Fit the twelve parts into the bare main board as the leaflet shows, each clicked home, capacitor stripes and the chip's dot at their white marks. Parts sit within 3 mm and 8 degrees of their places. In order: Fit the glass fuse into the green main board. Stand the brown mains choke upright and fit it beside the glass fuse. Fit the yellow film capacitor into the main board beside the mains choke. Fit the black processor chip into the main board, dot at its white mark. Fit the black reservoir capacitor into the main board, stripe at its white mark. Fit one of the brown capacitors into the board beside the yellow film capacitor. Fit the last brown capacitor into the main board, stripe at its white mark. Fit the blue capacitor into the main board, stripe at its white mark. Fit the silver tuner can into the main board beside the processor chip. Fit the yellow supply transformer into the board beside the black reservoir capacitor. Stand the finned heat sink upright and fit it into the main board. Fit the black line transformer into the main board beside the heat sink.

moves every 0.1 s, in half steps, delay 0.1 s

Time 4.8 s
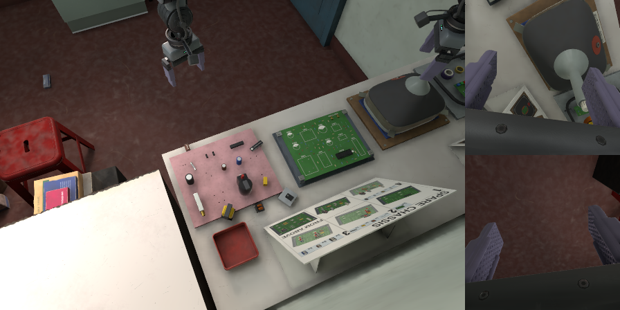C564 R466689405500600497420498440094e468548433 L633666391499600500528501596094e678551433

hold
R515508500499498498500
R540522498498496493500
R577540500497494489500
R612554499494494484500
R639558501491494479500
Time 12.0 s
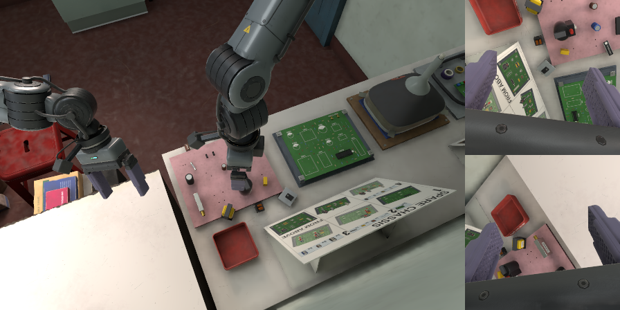C564 R437672304527580447407536507094e335604338 L503666317499600499510501600094e539551366

hold
hold
hold
hold
hold
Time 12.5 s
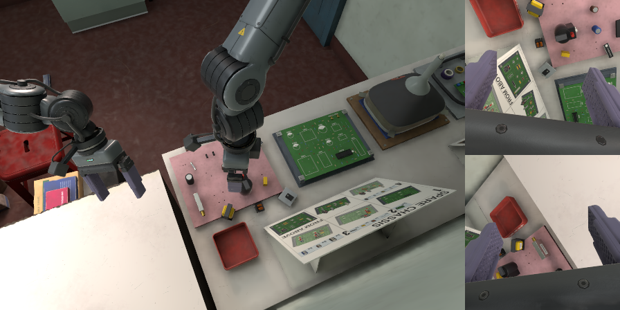C564 R436672303527580447407536507094e334604337 L502666316499600499510501600094e538551365

R500504500 L500504500
R500518500e500518500 L500518500e500518500
R500530500e500532500 L500530500e500532500
R499532502e500536500 L499532502e500534500
R500522500e500524500 L500522500e500522500
hold
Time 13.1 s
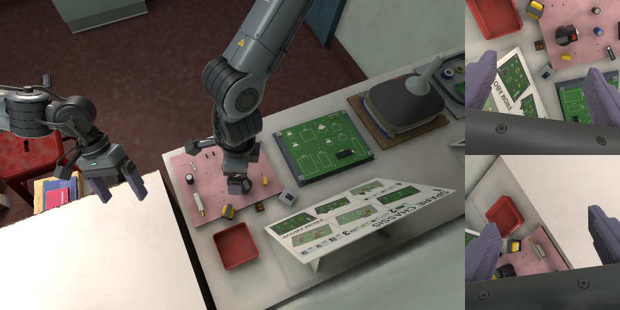C564 R436678303527580447407536507094e334610337 L502671316499600500510501600094e538557365

R500502500
hold
hold
hold
L500502500
L499506502499498502500
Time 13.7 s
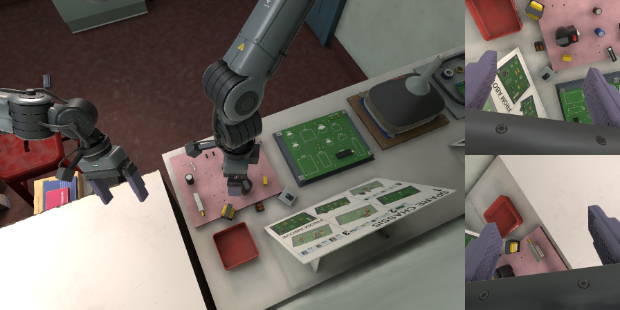C564 R436679303527580447407536507094e334611337 L502672316499600499510501600094e538558365

L499512504495492503500
L496520507493484504500
L492530512490478508500e536536514
L491538516487470509500e543546518
L492542521484460512500e549550526
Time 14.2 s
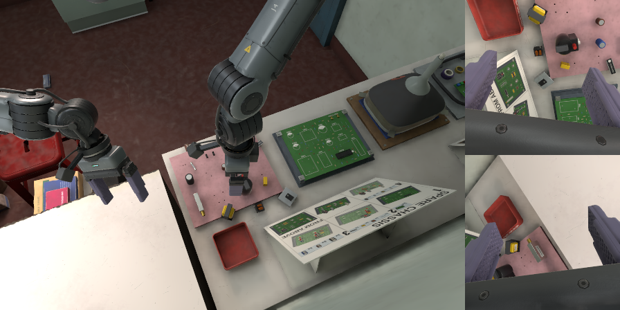C564 R436679303527580447407536507094e334611337 L501677318496600494498506600094e543563367

L490542522481452516500e557558534
L491538526481446518500e564568546
L495532532480438519500e562572554
L501528534478432521500e560570562
L508520538477426523500e555572571
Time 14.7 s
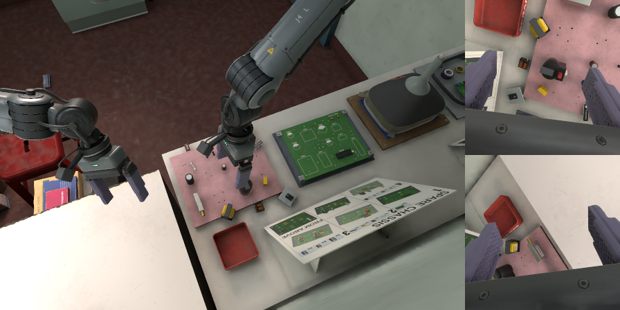C564 R436679303527580447407536507094e334611337 L499688325490596473450518585094e558580378

L519510543479422523500e553570581
L531502548480420521500e547568587
L540496550480420519500e540562590
L547492554481424516500e532552588
L553488558482428514500e525540583
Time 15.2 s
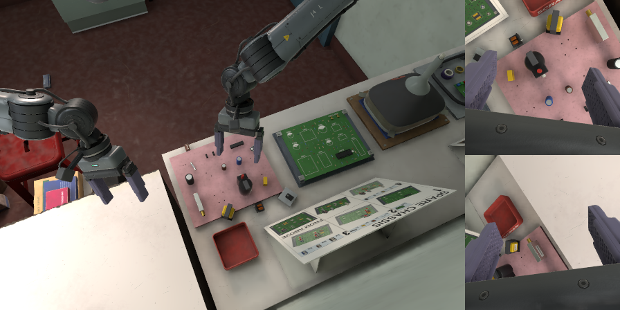C564 R436679303527580447407536507094e334611337 L505690337500587450404514523094e572598400

L552484560482432512500e520532578
L551484557485440508500
L544484551488450505500
L538486543491460504500
L528490533491472502500
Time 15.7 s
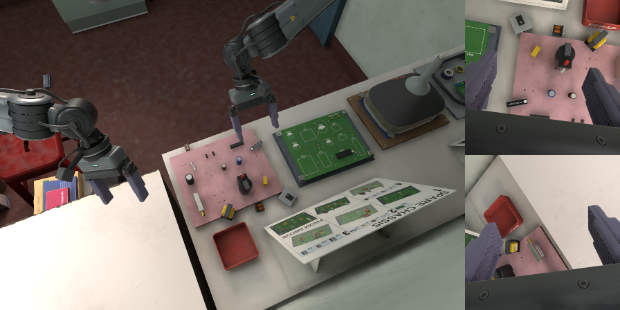C564 R436679303527580447407536507094e334611337 L519686353525580445408502462094e577607421

L518492519494482498500
L507496506498492499500
L499502504
hold
hold
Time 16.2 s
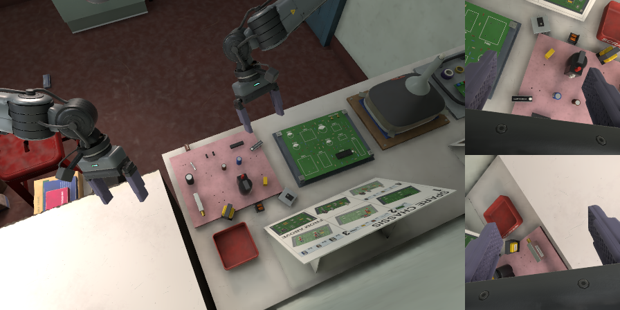C564 R436679303527580447407536507094e334611337 L523684358532578446415500448094e578608426

L480516497
L456532494
L435544488
L423552487500500500487
L419556486
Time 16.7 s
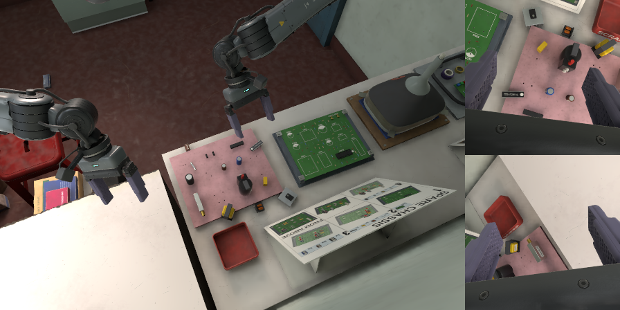C564 R436679303527580447407536507094e334611337 L515690357532578446414500448094e573613417

L416558488500498500472
L416556488
L418556488500500500473
L418556488
L418556488500500500484
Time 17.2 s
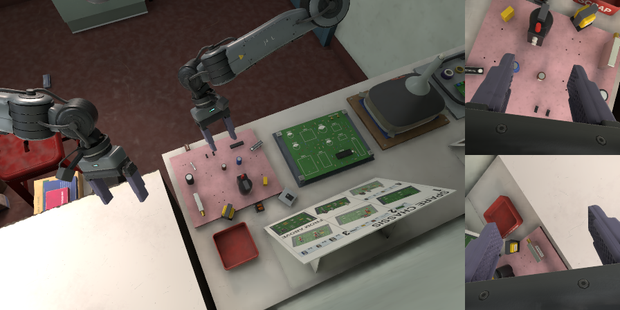C564 R436679303527580447407536507094e334611337 L492706353533578446415500447052e553627402

L418560488
L427564488500500500494
L444570491
L464574494
L484558500
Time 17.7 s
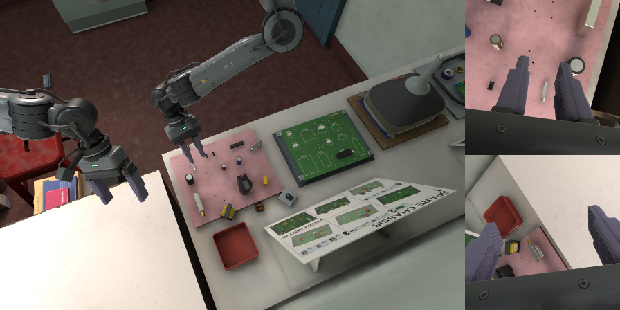C564 R436679303527580447407536507094e334611337 L471724350534577446415500447030e529636393

L496536501
L502522501
L500512500
hold
hold
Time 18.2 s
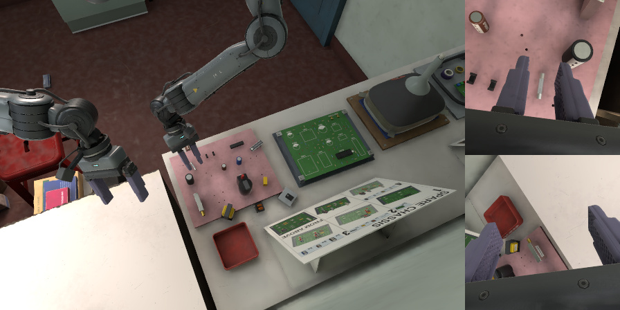C564 R436679303527580447407536507094e334611337 L469734349534577446415500447030e522638392

L502500501
hold
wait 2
L498500499500500500496
L496504501
L496514501
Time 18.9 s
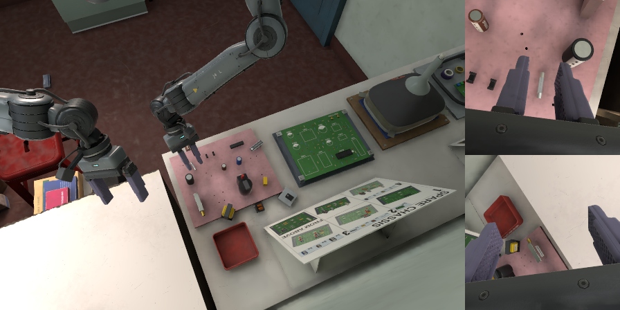C564 R436679303527580447407536507094e334611337 L469734349534577446415500447030e522638392

L496522501
L498522501
L498518501
L500510500
hold
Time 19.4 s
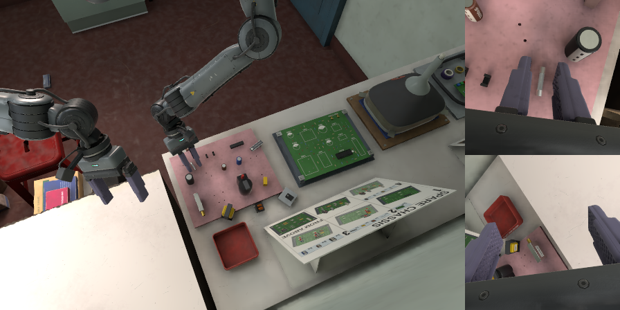C564 R436679303527580447407536507094e334611337 L468739350534577446415500447026e518639392

hold
L500500500502500501474
hold
hold
hold
hold
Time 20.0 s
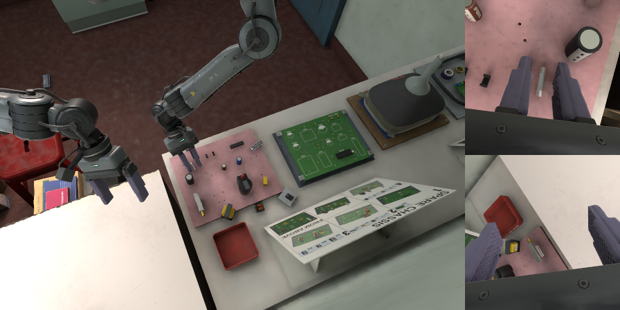C564 R436679303527580447407536507094e334611337 L468739350533578447415501447021e518639392

hold
hold
hold
hold
hold
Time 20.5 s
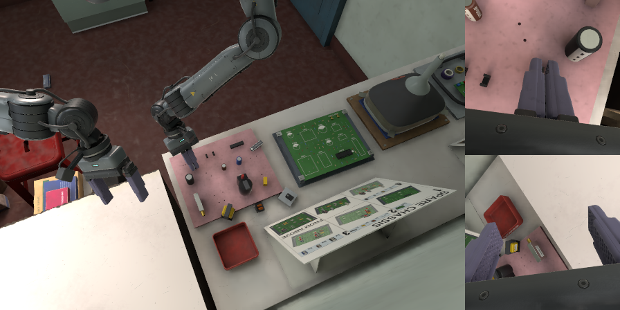C564 R436679303527580447407536507094e334611337 L468739350533578447415500447005e518639392

L500472500
L504444501500498500500
L523430506500492500500
L546430515498486499500
L574450524498480499500
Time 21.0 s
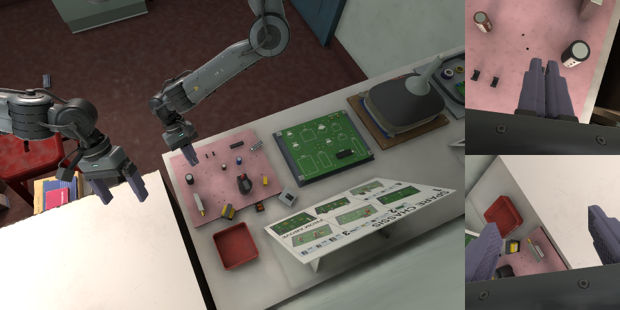C564 R436679303527580447407536507094e334611337 L470729350534578448416500445005e525638393

L595476532501472498500
L604492537501468498500
L605500539500468500500
L606500537500470500500
L606500535501468498500
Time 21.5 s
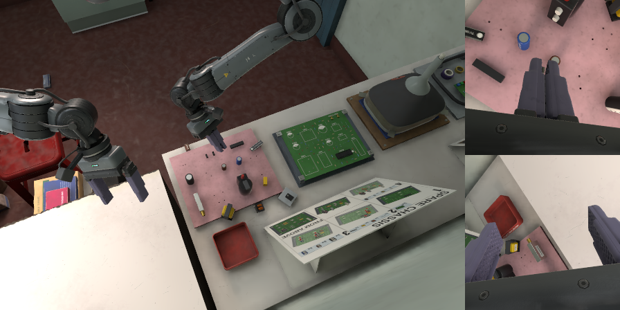C564 R436679303527580447407536507094e334611337 L495722359546578458433500426005e545637406

L604500537501468498500
L602500538500470500500
L602500538498470499500
L603500539499468498500
L602500538501468498500
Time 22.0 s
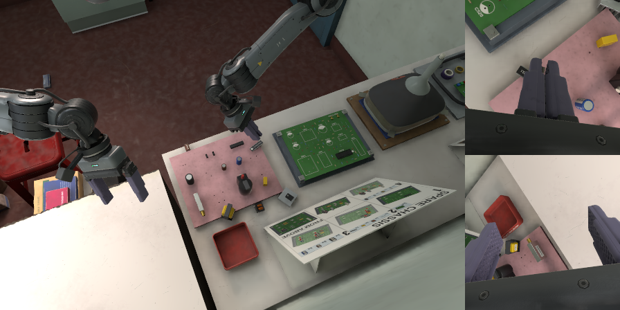C564 R436679303527580447407536507094e334611337 L524722369557578473458500409005e559633424

L602500538500470500500
L600500538500470500500
L600498536500468500500
L600500538500468500500
L600500538500470500500
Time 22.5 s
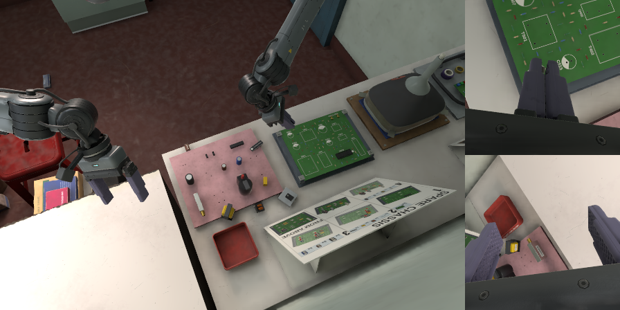C564 R436679303527580447407536507094e334611337 L552722380562578492488500401005e564630444

L600498538499470498500
L600498538499470498500
L600500538500470500500
L598502537500470500500
L588514534500472500500e479514515
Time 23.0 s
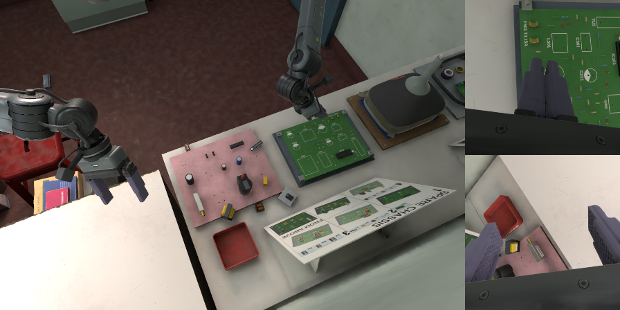C564 R436679303527580447407536507094e334611337 L580722390562578511517500401005e561631458

L572526526500476500500
L539530515
L512526501
L501520498
L498514499
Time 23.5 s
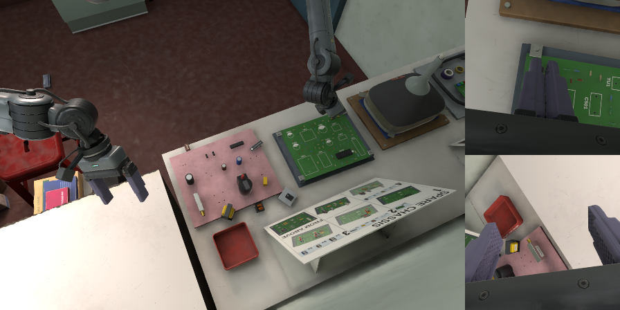C564 R436679303527580447407536507094e334611337 L596728396560578521533500406005e558634458

hold
L500502500
hold
L498500499500498500500
hold
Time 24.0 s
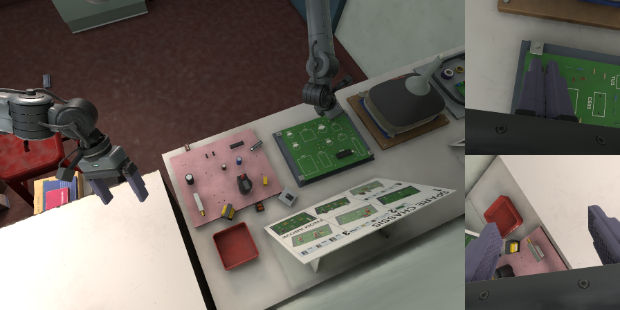C564 R436679303527580447407536507094e334611337 L596730396560578521533500406005e558634457

L500500500
hold
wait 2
L502500501
hold
hold
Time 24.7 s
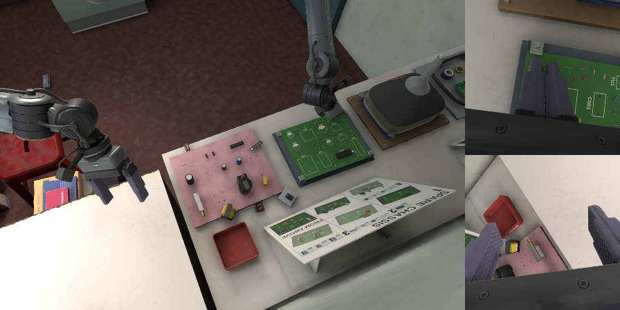C564 R436679303527580447407536507094e334611337 L596730396559578521534500406005e558634457

hold
L498506499
L498510499500502500500
L498510499
L499510502
L500510500
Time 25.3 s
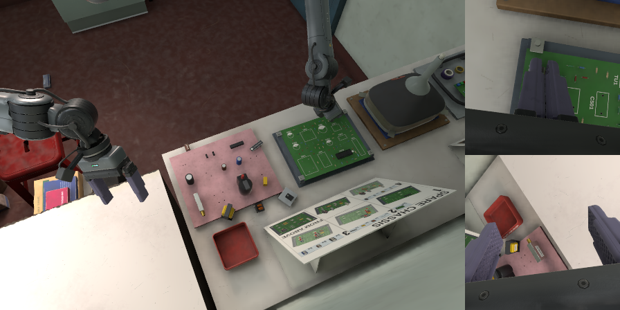C564 R436679303527580447407536507094e334611337 L596732396560578521533500406005e558634456

L498508499
hold
hold
L498506501
L496510501
L495510503499500502500
